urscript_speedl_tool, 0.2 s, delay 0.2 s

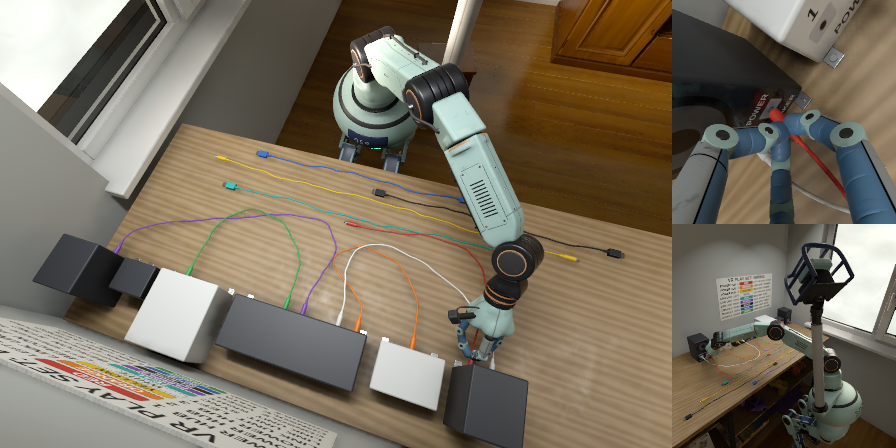R 250 817 53, -19 76 -62, 22 65 73, 0, tips 0 -3 141, 9 3 145, -10 2 144. Base. Camera 1649, -5 91 41, 100 6 0

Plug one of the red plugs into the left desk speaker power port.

speedl(in_tool([0.001, 0.011, -0.014, 0.11, 0.00, 0.00]), a=5)
rq_move(255)
set_thumb([0.000, -0.114, 0.059])
set_index([0.135, 0.078, 0.105])
set_middle([-0.133, 0.076, 0.103])
set_base([0.000, 0.000, 0.00])
